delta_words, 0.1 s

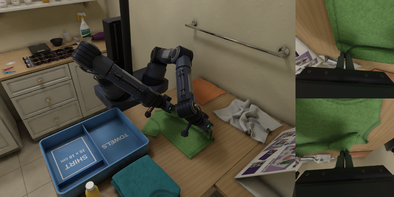R 134 666 788, 59 67 44, -60 0 80, 3. L 292 686 644, 60 78 20, -53 20 82, 4. Base. Camera 733, 0 61 79, 100 0 0

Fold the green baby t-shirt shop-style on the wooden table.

R right 15 up 20 away 11 tipaway 0 close 3 L right 7 up 8 away 4 tipnear 2 tipleft 4 open 2 B500500500
